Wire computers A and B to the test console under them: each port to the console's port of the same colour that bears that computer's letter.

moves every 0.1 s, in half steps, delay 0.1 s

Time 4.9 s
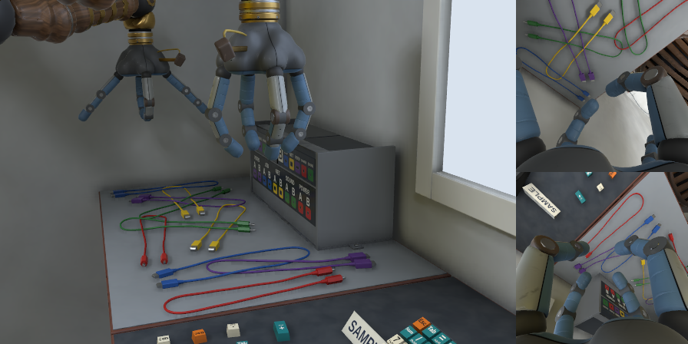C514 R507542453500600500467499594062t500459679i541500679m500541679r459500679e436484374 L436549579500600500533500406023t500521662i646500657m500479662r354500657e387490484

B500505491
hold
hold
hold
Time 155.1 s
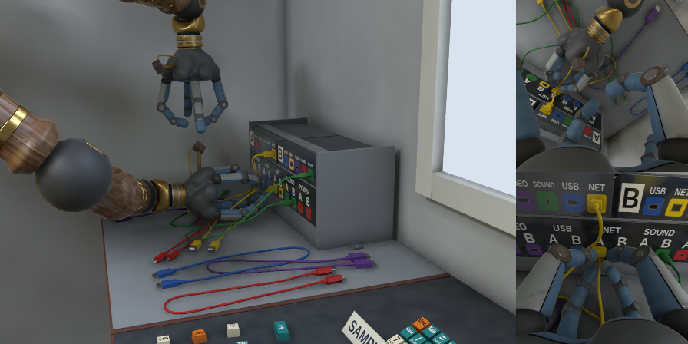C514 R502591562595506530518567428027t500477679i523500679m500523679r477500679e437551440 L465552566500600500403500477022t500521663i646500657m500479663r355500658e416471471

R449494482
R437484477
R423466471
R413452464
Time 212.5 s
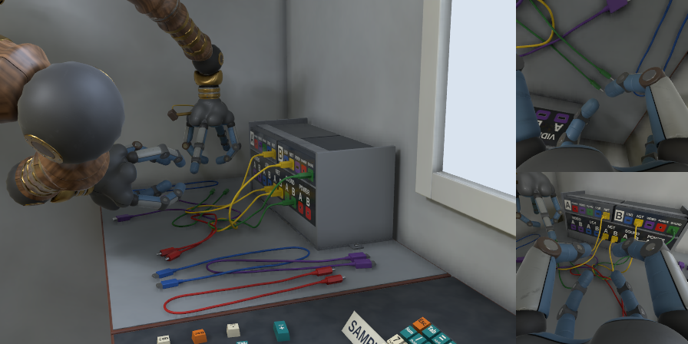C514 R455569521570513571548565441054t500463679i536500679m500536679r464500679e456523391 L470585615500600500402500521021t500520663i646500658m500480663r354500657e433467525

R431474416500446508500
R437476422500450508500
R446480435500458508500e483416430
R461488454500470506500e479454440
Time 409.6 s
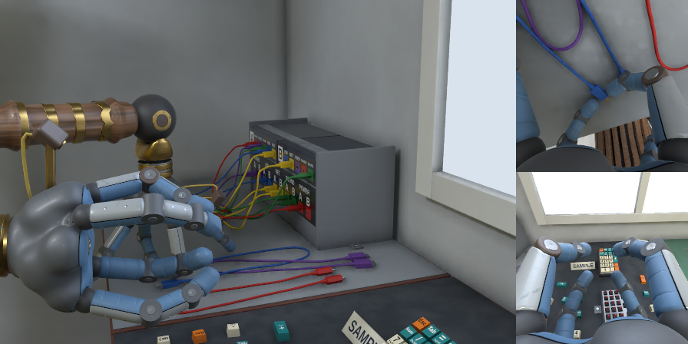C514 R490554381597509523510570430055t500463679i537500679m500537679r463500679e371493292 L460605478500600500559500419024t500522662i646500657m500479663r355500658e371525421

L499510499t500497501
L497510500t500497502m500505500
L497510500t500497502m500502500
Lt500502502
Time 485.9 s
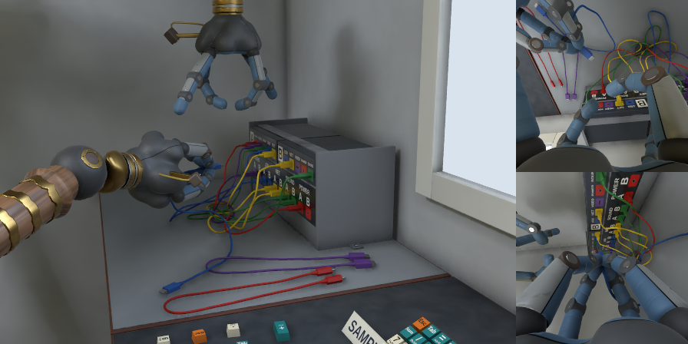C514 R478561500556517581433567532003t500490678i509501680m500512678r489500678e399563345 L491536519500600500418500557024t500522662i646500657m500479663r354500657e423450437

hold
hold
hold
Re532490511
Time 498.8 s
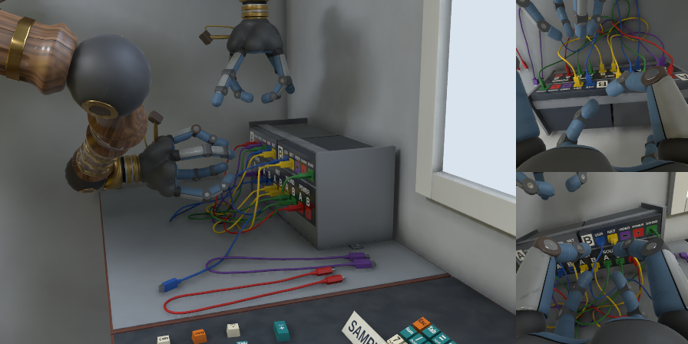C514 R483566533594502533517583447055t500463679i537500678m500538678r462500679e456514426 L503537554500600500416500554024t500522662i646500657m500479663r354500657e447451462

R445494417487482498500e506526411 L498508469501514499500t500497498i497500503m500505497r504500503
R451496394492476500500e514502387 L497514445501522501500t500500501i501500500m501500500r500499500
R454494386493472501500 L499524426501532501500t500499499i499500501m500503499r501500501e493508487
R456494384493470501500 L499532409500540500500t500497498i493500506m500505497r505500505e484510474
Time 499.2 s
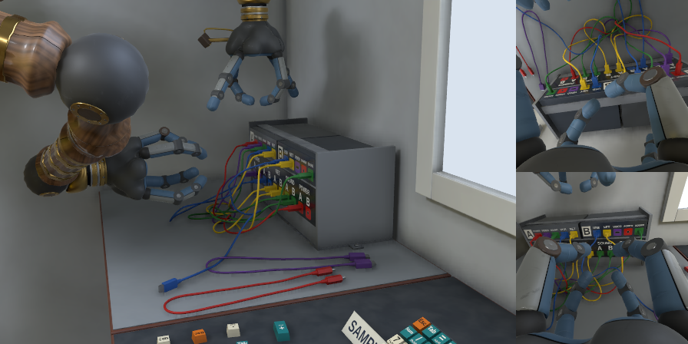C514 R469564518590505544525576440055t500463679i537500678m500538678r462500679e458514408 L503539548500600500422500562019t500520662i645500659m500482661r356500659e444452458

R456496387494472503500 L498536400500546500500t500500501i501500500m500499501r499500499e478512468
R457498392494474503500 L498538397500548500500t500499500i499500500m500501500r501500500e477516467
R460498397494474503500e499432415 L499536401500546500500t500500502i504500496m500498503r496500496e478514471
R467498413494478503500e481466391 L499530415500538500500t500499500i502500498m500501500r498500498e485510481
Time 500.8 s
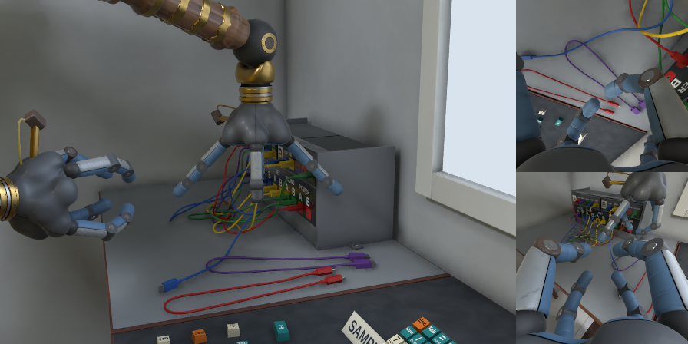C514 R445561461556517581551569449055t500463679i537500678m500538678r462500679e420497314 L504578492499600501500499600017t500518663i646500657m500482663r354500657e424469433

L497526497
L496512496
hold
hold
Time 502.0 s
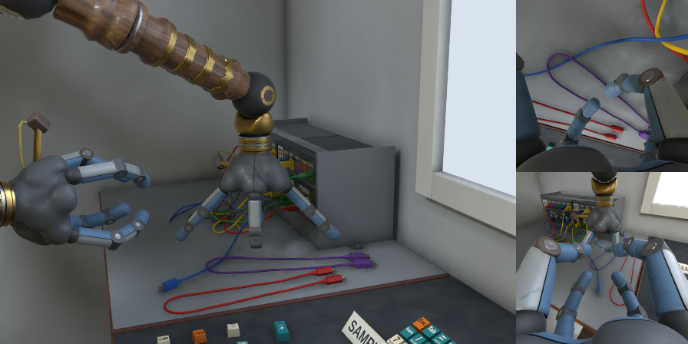C514 R457561448574515565539570440055t500463679i537500678m500538678r462500679e410502309 L503599494500600500503500600017t500518663i646500657m500482663r354500657e427483435

R570496405503546494500 L497524500
R566496401503540494500 L497520497
R562492397503536494500 L499518499t500497500m500503500
R555490392503528497500 L499512499t500495500m500505500
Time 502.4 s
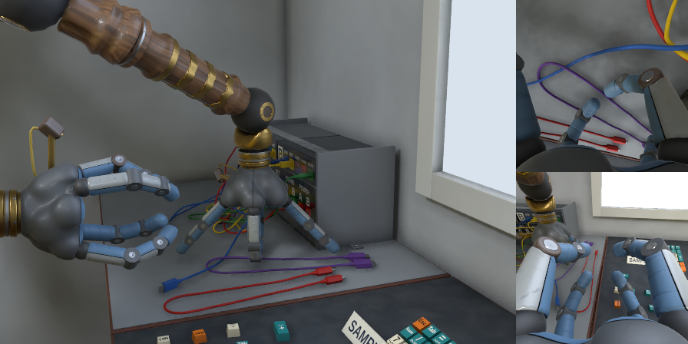C514 R473559427592511539521570432055t500463679i537500678m500538678r462500679e400507305 L502605495500600500504500600017t500518663i646500657m500482663r354500657e428486436

R549490389501520499500 L499508499t500494500m500505500
R543488386501512499500 Lt500495500m500505500
R538488389500506497500e458446474 L497506497t500495500m500505500
R532490397e435474476 Lt500495500m500505500
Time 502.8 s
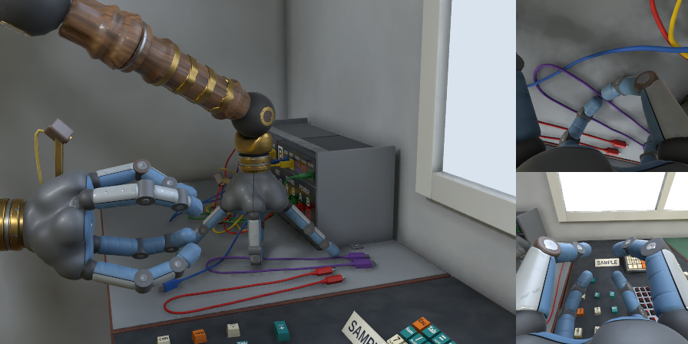C514 R484557403596509524511571430055t500463679i537500678m500538678r462500679e390498298 L502607495501600500504500600006t500512663i646500657m500487663r354500657e428487437

R525492410500502500500e440482480 L499506499t500496500m500505500
R516492432 Lt500496500m500505500
R511496456 L499504499t500495500m500506501
R506498477 L497500500t500499500m500502500
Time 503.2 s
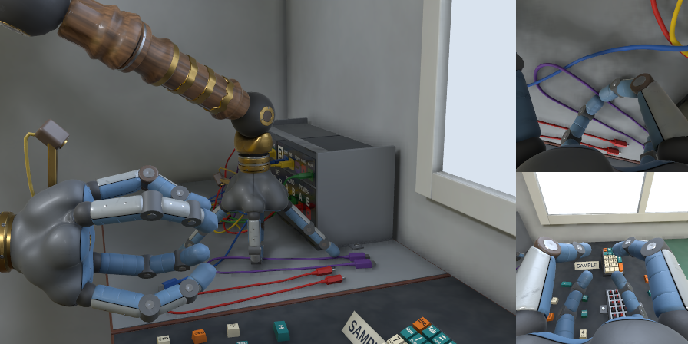C514 R489555384597509523510571430055t500463679i537500678m500538678r462500679e375491293 L502606495501600500504500600000t500508663i646500657m500491663r354500657e428487437

L497494500t500496496i498500502m500507495r502500501
L497488500t500492493i494500505m500512490r505500505
L493482498t500489492i493500506m500515488r507500506
L477484497t500489492i492500506r508500506
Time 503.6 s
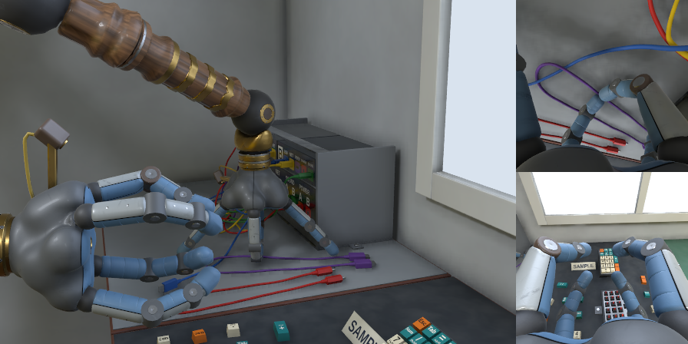C514 R491554382597509523510570430055t500463679i537500678m500538678r462500679e374489292 L502605495501600500504500600000t500508664i644500659m500492664r356500659e428486436

R497502497 L462488498i492500506r508500506e496486496
L445490497i492500506r508500506e487482490
L435492496i492500505r508500505e483482485
L430496487501496501500i492500505r508500505e478484483
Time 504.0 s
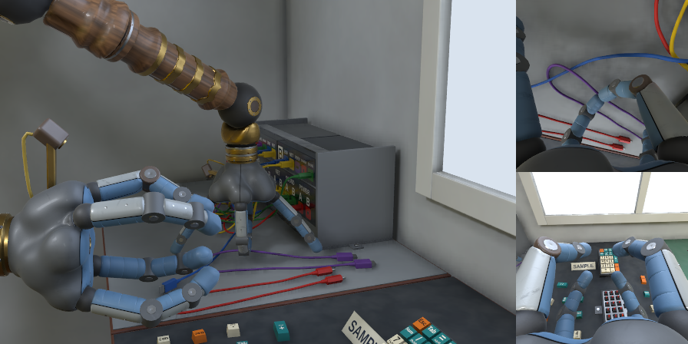C514 R490554382597509523510571430055t500463679i537500678m500538678r462500679e374489292 L495602495501600500504500600000t500507664i634500667m500492664r365500667e424482433

L430500482501492501500i492500505r508500505
L434498472500490500500i492500505r508500505
L434506463499490501500i492500504r508500504
L437506460500490503500e466486479
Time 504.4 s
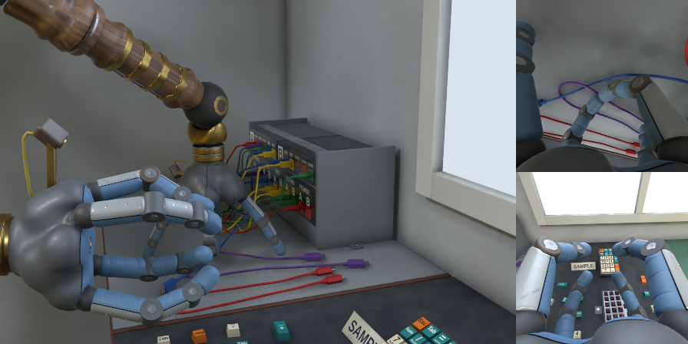C514 R490554382597509523510571430055t500463679i537500678m500538678r462500679e374490292 L480601491501600500499500600000t500507664i625500673m500492664r375500673e414479426

L437506463501488501500r504500502
L437506463501488501500i496500502r504500502
L441506465500490500500
L453504471500492500500e476490490
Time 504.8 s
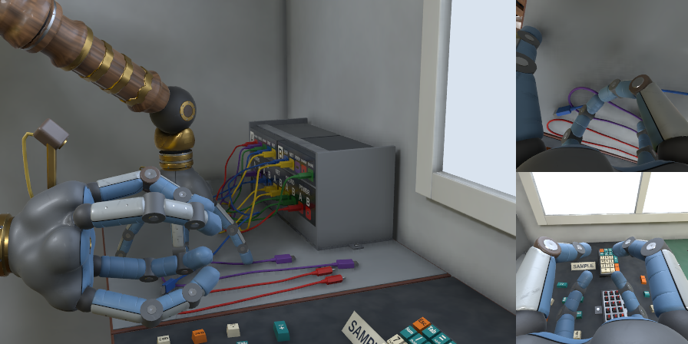C514 R491554382597509523510570430055t500463679i537500678m500538678r462500679e374490292 L468602485501600500492500600000t500507664i619500676m500492664r381500676e402476420

L466504479500494500500t500491492i499500500r501500500e492492497
L482506487t500497494i507500496m500508491r493500496e504498502
L493506496t500508497i517500491m500495496r483500491
L499508499t500516499i523500487m500486499r478500487
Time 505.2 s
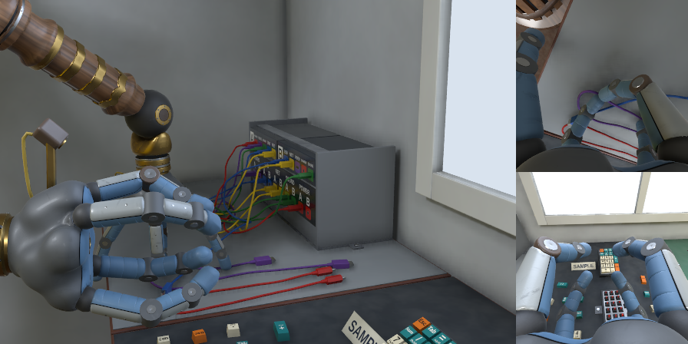C514 R490554382597509523510570430055t500463679i537500678m500538678r462500679e374490292 L459603479501600500486500599000t500507664i617500676m500492664r383500676e396474417

Lt500516501i520500487m500484501r481500487
L499490499i513500490r486500489
L499470499t500503500i508500493m500495501r491500492
L497454497
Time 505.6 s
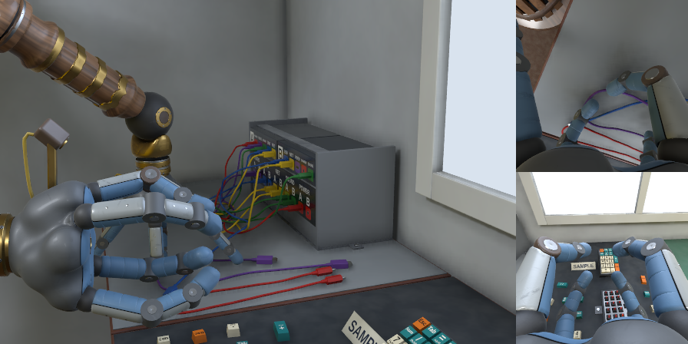C514 R491554382597509523510570430055t500463679i537500678m500538678r462500679e374490292 L459603479501600500486500599027t500524663i641500662m500478662r359500662e396474417

L497444497t500499500e506458506
L499438499e507452507
L499440499e508456509
L500450497
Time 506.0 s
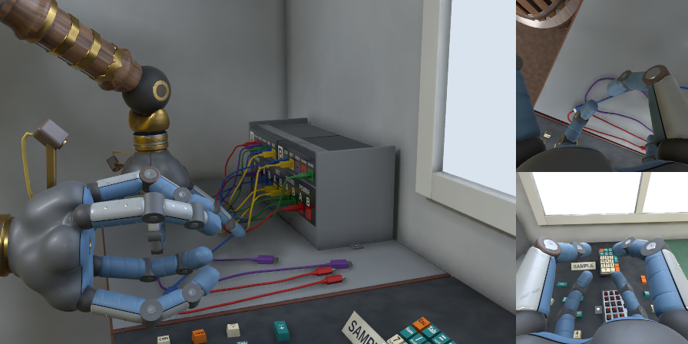C514 R490554382597509523510571430055t500463679i537500678m500538678r462500679e374490292 L459591479501600500486500599028t500524662i646500658m500476662r354500657e393465417

L497464497
L499482499
hold
hold
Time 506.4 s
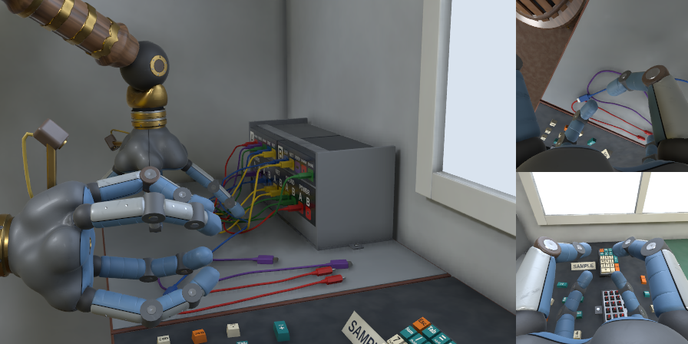C514 R490554382597509523510570430055t500463679i537500678m500538678r462500679e374490292 L459583479501600500486500599028t500523662i646500658m500476662r354500657e391459417

hold
L510494499500502500500
L527484502500504500500
L549476505500508500500e550492521
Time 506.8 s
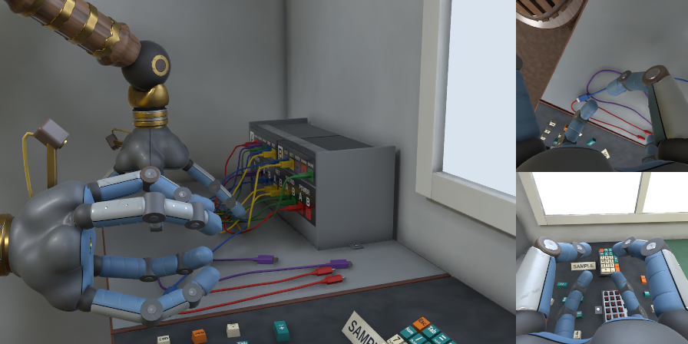C514 R490554382597509523510570430055t500463679i537500678m500538678r462500679e374489292 L460582479501600500487500599028t500523662i646500658m500476662r354500657e391459417

L566468509501512501500e563492528
L585460510501516501500e570490533
L596454513500518500500e580492540
L602450514499518499500e580492543
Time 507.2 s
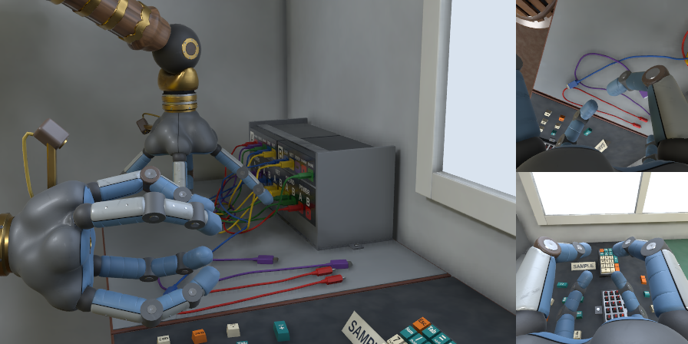C514 R491554382597509523510570430055t500463679i537500678m500538678r462500679e374490292 L474575481500600500496500600028t500523662i646500658m500476662r354500657e401457421

L603450515499520499500e580494546
L603452515501520499500e582496551
L599462513501518499500e578498553
L575514509499512499500e571526545
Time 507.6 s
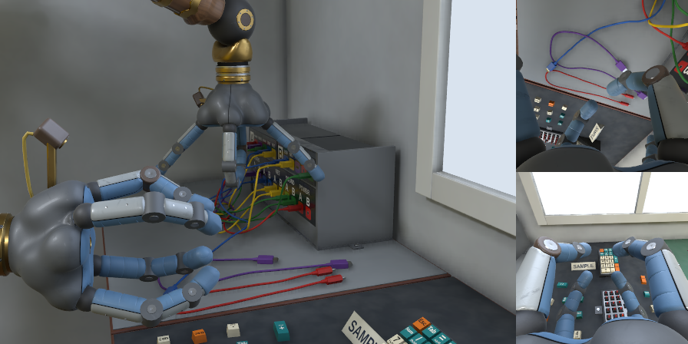C514 R491554382597509523510570430055t500463679i537500678m500538678r462500679e374489292 L494566485499600500509500600028t500523662i646500658m500476662r354500657e415456429

L544568505499508499500e556548532
L517590500e541552522
L503584497e529548516
L496566496e520538512
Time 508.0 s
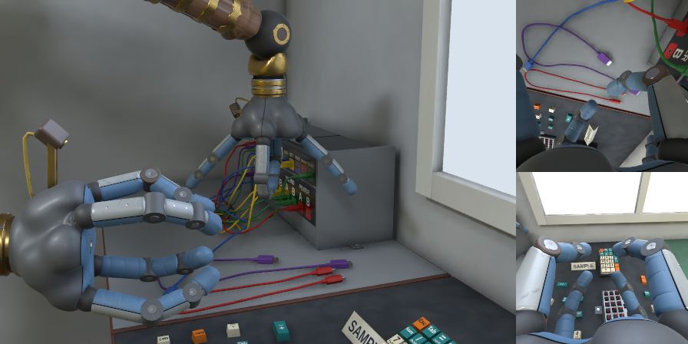C514 R491554382597509523510570430055t500463679i537500678m500538678r462500679e374489292 L509574487499600500518500598028t500523662i646500658m500476662r354500657e425464435

L494546497
L496522498
hold
L497500497
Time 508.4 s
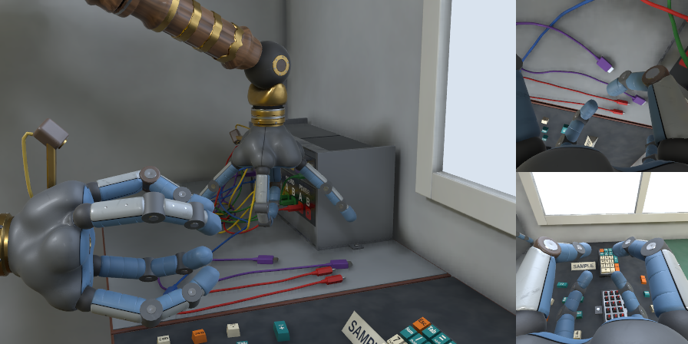C514 R490554382597509523510571430055t500463679i537500678m500538678r462500679e374490292 L509584487499600500517500598028t500523662i646500658m500476662r354500657e427470436

hold
hold
hold
L499518501500496500500
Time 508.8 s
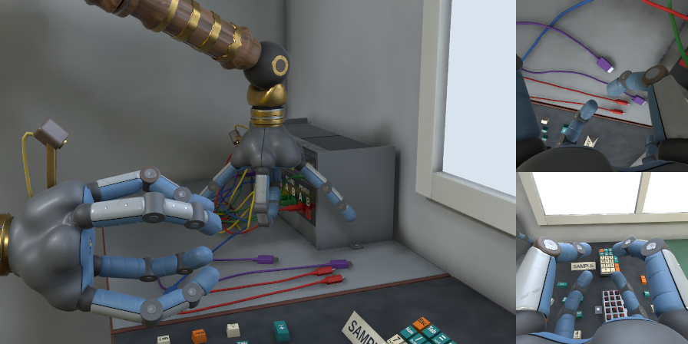C514 R490554382597509523510570430055t500463679i537500678m500538678r462500679e374490292 L509584487500600500517500598028t500523662i646500658m500476662r354500657e427470435

L498536507500492500500
L497556514501488499500
L495566515501484499500e529540522
L495564515500486500500e532532528
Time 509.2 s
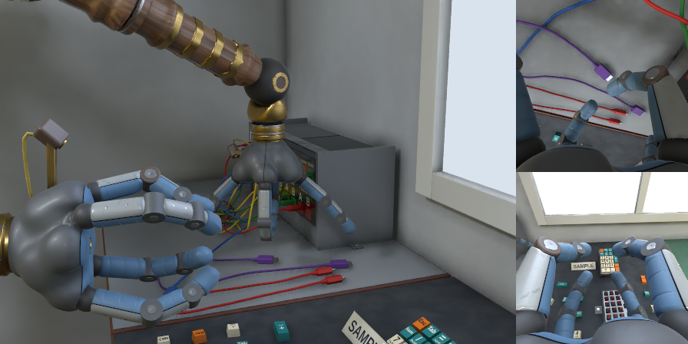C514 R491554382597509523510570430055t500463679i537500678m500538678r462500679e374490292 L508594489500600500510500599028t500523662i646500658m500476662r354500657e428476436

L495552513500490500500e526532525
L496538504500494500500
L499522501500496497500
L497520500
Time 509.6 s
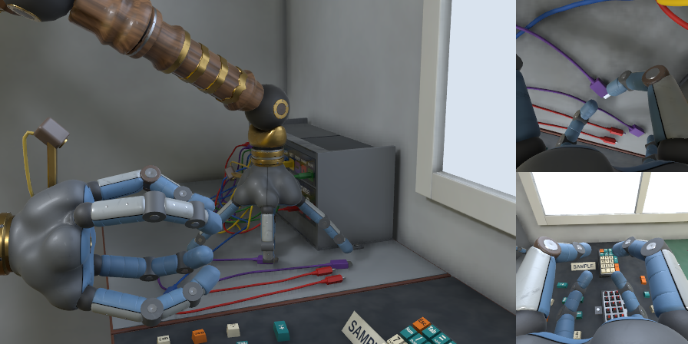C514 R491554382597509523510570430055t500463679i537500678m500538678r462500679e374489292 L508603491499600500504500600028t500523662i646500658m500476662r354500657e431482439

L499518499t500498500m500502500
L499514499t500496500m500505500
L499508499t500496500
L497506497t500496501m500504501
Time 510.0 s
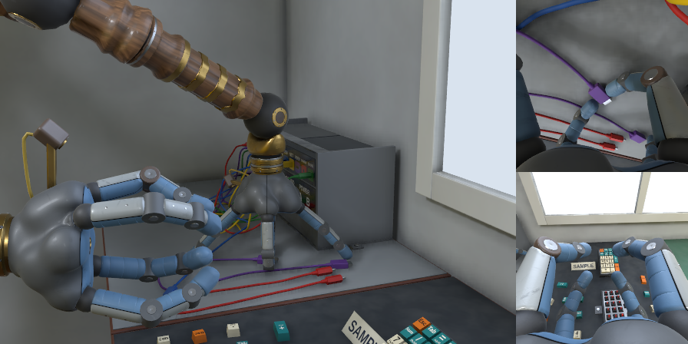C514 R490554382597509523510570430055t500463679i537500678m500538678r462500679e374489292 L508607492500600500503500600022t500521662i646500658m500479662r354500657e431485439

Lt500496501m500504501
L497508497t500499501m500504501
Lt500497498i499500501m500505497r501500501
Lt500490493i494500505m500515490r503500503
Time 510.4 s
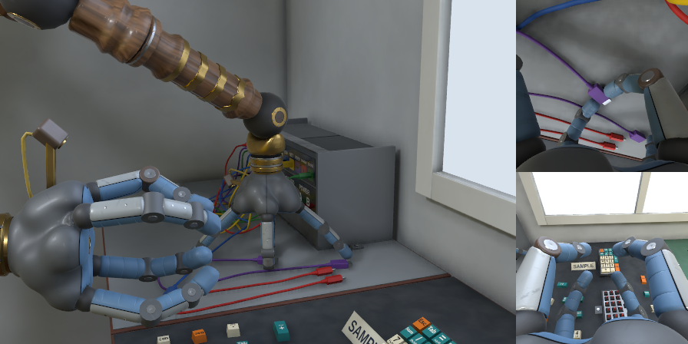C514 R490554382597509523510570430055t500463679i537500678m500538678r462500679e374489292 L508607491501600500503500600017t500518663i646500658m500482663r354500657e431485439

L499506499t500485489i493500506m500522483r506500505
L497494497t500484488i492500506m500523481r508500506
L497484497t500485489i492500506m501523482r508500506
L499476499i492500506r508500506e513482510
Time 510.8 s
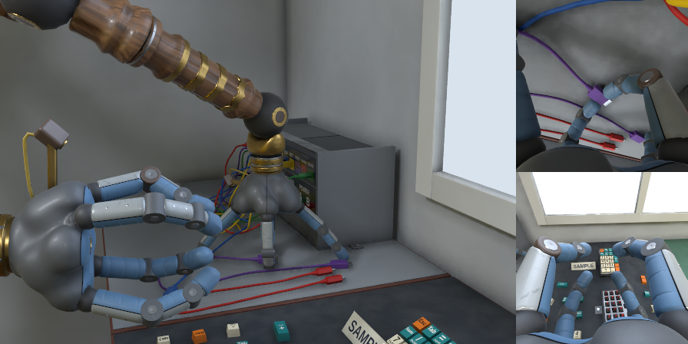C514 R491554382597509523510570430055t500463679i537500678m500538678r462500679e374490292 L508606492500600500503500600014t500516662i640500662m499483662r361500663e431485439

L499472499i492500506r508500505e513478510
L499464499i492500505r508500505e513478510
L499454496i492500505r508500505e508476506
L499438499i492500505r507500504e504464504
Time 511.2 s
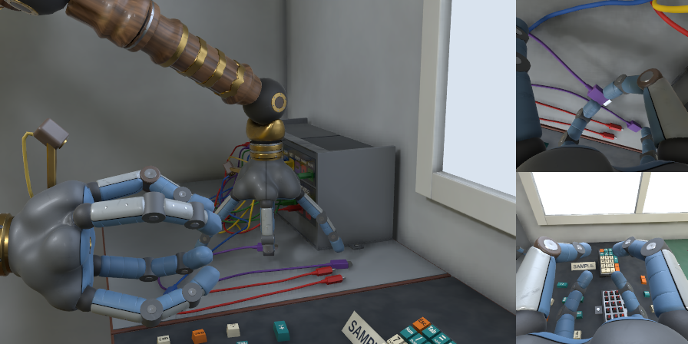C514 R491554382597509523510570430055t500463679i537500678m500538678r462500679e374489292 L508599491501600500503500600014t500516662i630500669m499483662r371500669e430480438

L497424500i492500505r507500504e506456506
L499416496i491500505r507500504e503450506
L497414497e500448506
L492416497i495500502r505500503e500454506
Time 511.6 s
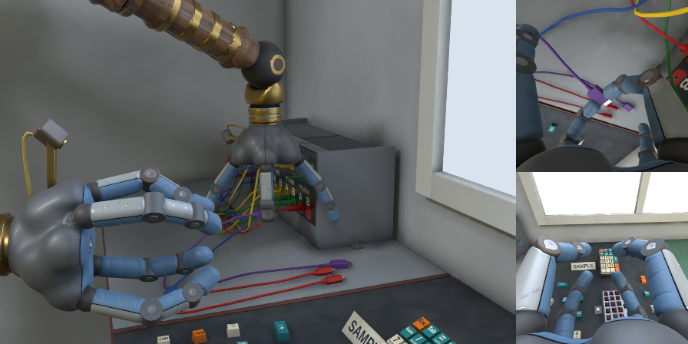C514 R490554382597509523510570430055t500463679i537500678m500538678r462500679e374489292 L508582491501600500503500600014t500516662i620500675m499483662r379500674e428470436

R497500500 L482418493i497500501r505500503e493452501
R490504510500496500500 L452436482e472450488
R482506525500492500500 L424454473501500501500e451454475
R469506543500488500500e515516505 L406466465e440462469
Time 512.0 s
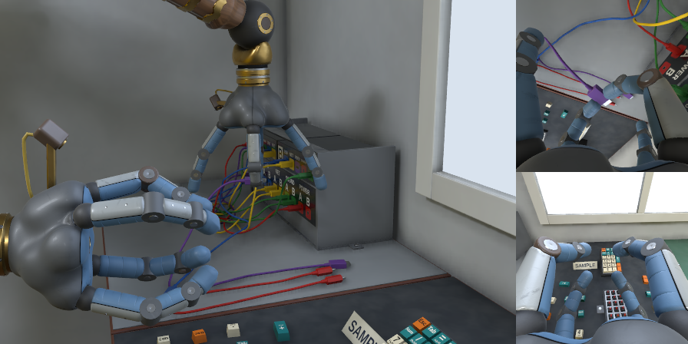C514 R489555384596509525511570430055t500463679i537500678m500538678r462500679e374490292 L501566489501600500503500600014t500516662i616500677m499483662r384500677e421458433

R459506561499482501500e498534504 L400476465e437466469
R450508578499478501500e506532506 L400482468501496501500e437468475
R446510591500474503500e532520511 L407482475500486503500
R444512598498472504500 L435488499500466503500
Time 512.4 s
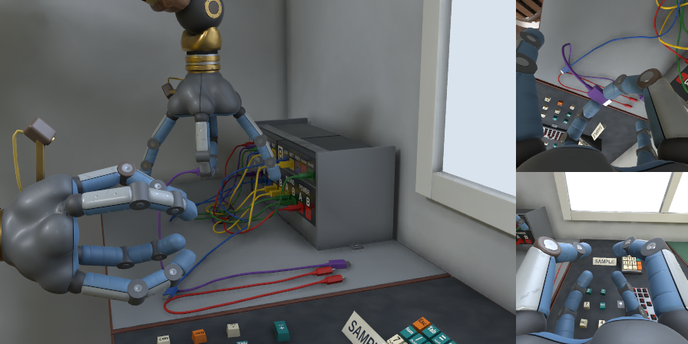C514 R480556400592510538520570432055t500463679i537500678m500538678r462500679e372495293 L480560483501600500500500600014t500516662i616500677m499483662r385500677e403450424

R444512598497470503500 L467494521501446501500
R443512599499470501500 L484498532501436501500
R441512598500472503500 L487496532500434503500e534500515
R440512599498472504500 L485494534499436501500e536496518
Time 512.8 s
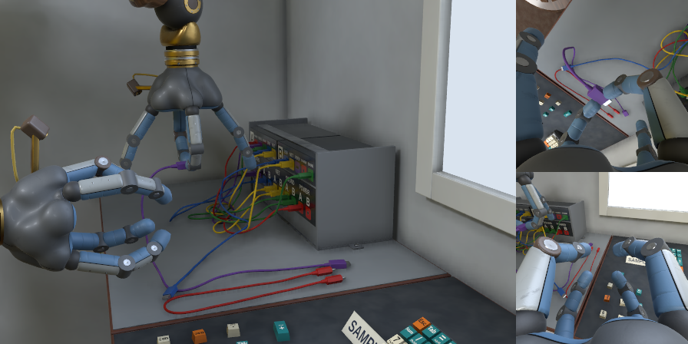C514 R469558420583513554531569435055t500463679i537500678m500538678r462500679e380498295 L473559487501600500466500594014t500516662i616500677m499483662r385500677e397449422

R441512598497470503500 L488496534500436500500e535500516
R441510598499470501500 L501504533501442501500e545512518
R443510594500472503500 L519514532501450501500e560522523
R452510582498476504500 L542528526500470500500e573528530
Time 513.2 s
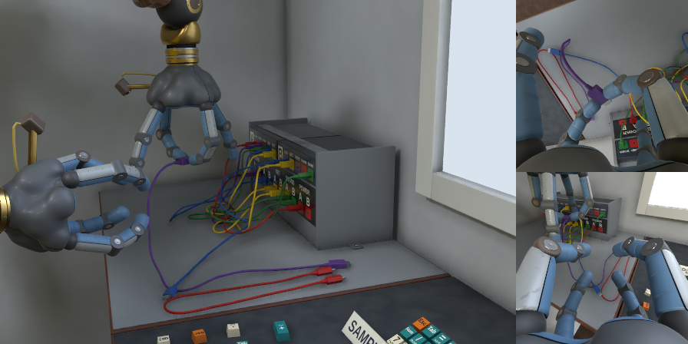C514 R455560446568515571544569443055t500463679i537500678m500538678r462500679e393502300 L472558495500600500423500564014t500516662i616500677m499483662r385500677e401449424

R459510570498480504500 L556536515500490500500e576534533
R468508550499484501500 L551532510e564532530
R477504531500488500500 L535522505e549520525
R487502512 L514510500
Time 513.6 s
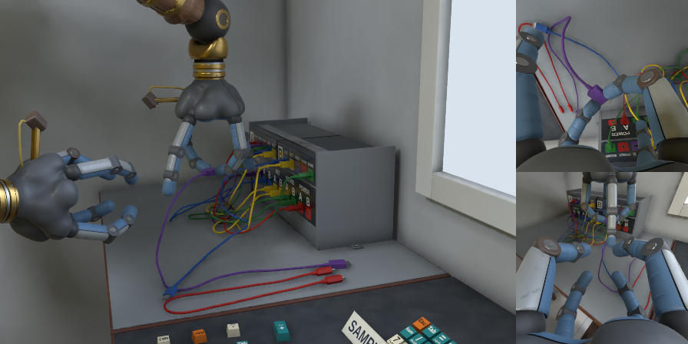C514 R447562460558517580550569448055t500463679i537500678m500538678r462500679e405506307 L483565499499600500418499557014t500516662i616500677m499483662r385500677e413456428

hold
L497500497
hold
R500502497
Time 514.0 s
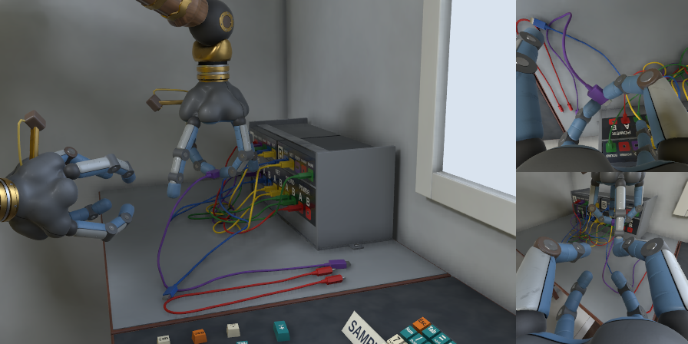C514 R445562461557517581551570450055t500463679i537500678m500538678r462500679e407507308 L484566499500600500418500557014t500516662i616500677m499483662r385500677e414457429

hold
R504498496 Lt500488491i499500500m501520485
R516492493 Lt500490493m501517488
R533484494 Lt500491494m501515490
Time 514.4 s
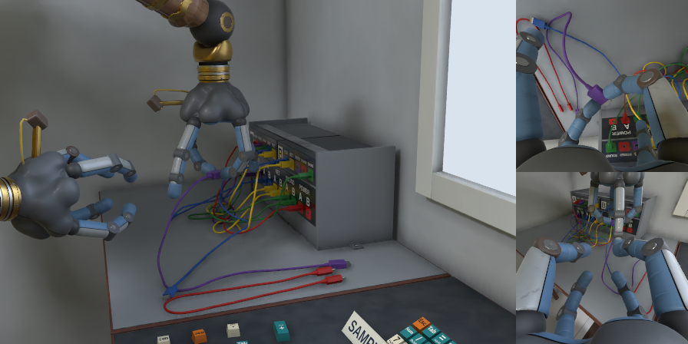C514 R447561461557517581551570450055t500463679i537500678m500538678r462500679e407506308 L484566500500600500418500557014t500516662i616500677m499483662r385500677e414457429

R550476491 Lt500492494m501513491
R562476510 Lt500493495m501512492
R566484542
R572492578 Lt500494496m501511493
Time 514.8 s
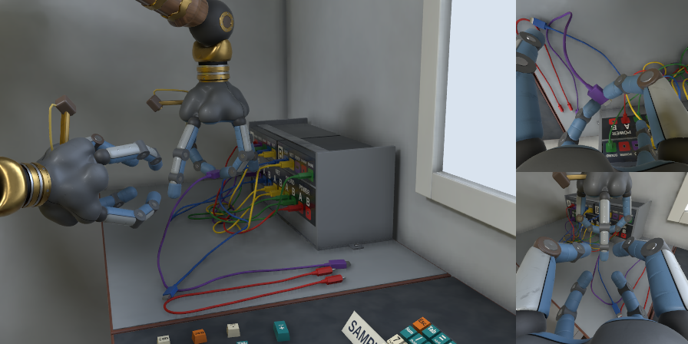C514 R458556463556517581551570450055t500463679i537500678m500538678r462500679e411500309 L484566499500600500418500557014t500516662i615500677m499483662r385500677e414457429

R578498605500500500500
R568504603t500505500i496500500m500496500r505500500 Lm501510494
R545508573
R526516542t500505500m500496500r505500500
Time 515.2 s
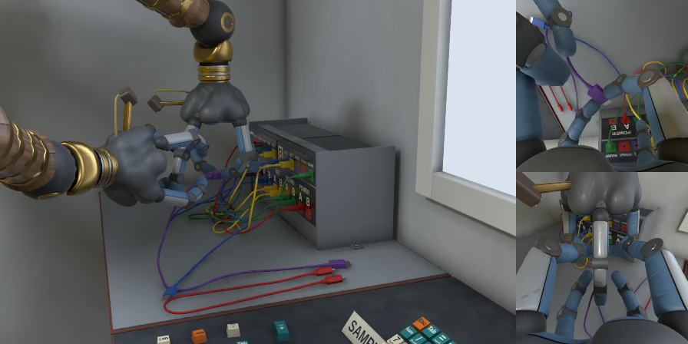C514 R474556484556518581551570450051t500465679i535500678m500536679r464500679e433501327 L485566500500600500418500557015t500517662i615500677m499482662r385500677e414457429

R515526524t500505500i496500500m500496500r505500500
R510532516t500505500i496500500m500496500r505500500 Lm500510493
R510530513t500505500m500496500r505500500
R507524510t500505500i496500500m500496500r505500500
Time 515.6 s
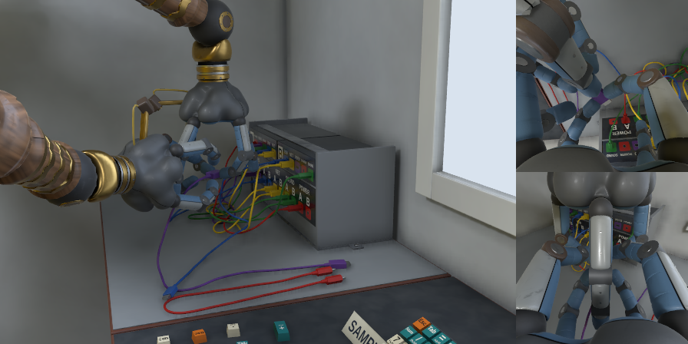C514 R478561490556517581551570450040t500472679i531500678m500531679r470500679e438506335 L484566499500600500418500557015t500517662i615500677m499482662r385500677e414457429

R506516506t500505500i496500500m500496500r505500500
R501508501t500505500i496500500m500495500r505500500
Rt500505500i496500500m500495500r505500500 L497498497
R499500499t500505500i496500500m500495500r505500500 L497496497
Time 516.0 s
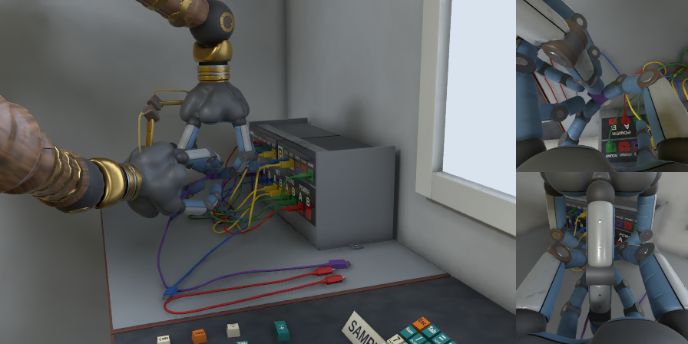C514 R479564492556517581551570450029t500478679i526500678m500526679r476500679e439509337 L484566500500600500418500557015t500517662i615500677m499482662r385500677e414457429

R499498499t500505500i496500500m500495500r506500500
R500498497t500505500i496500500m500495500r506500500 L499498499
R501498499t500505500i496500500m500495500r506500499
Rt500501500i495500500m500495500r506500499 L497498497
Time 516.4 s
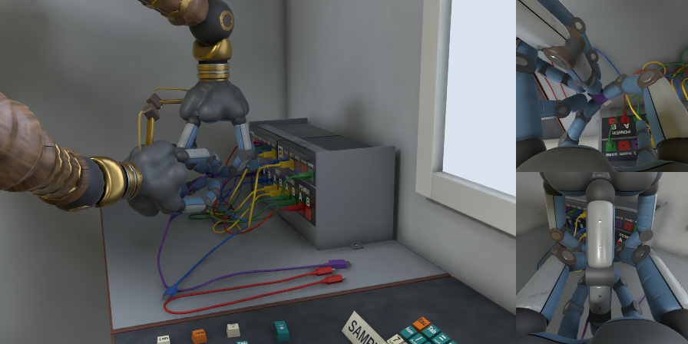C514 R480563492556517581551570450017t500484679i522500679m500521679r482500679e439509338 L484565500500600500418500557015t500517662i615500677m499482662r385500677e414456429

R500500500t500499500i495500500m500495500r506500500 L497498497
R501498501i495500500m500494500 L497496497t500497498m500505497
R503498503i495500500m500494500r499500500 Lt500500499m501500500
R501498501i495500500m500494499 L499498496t500501500m501499500
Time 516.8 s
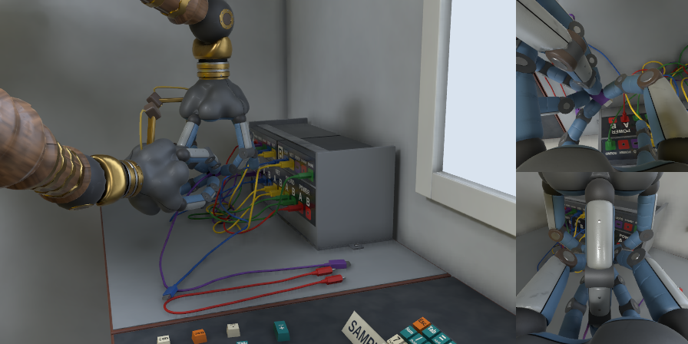C514 R480563492556518581551570450011t500484679i516500679m500515679r487500680e439508338 L484564500500600500418500557015t500517662i615500677m498482662r385500677e414456429

R500498500i499500500m500494499r499500499 Lt500502500m501499500
R499498499t500503499i497500498m500496498r506500498 L497498497t500502500m501498500
R499498499t500507497i492500495m500491495r512500495 L497498497t500503500i502500499m501497500r498500499
Rt500509495i487501493m500488492r515500492 L500492500t500504500i513500493m501496500r486500493
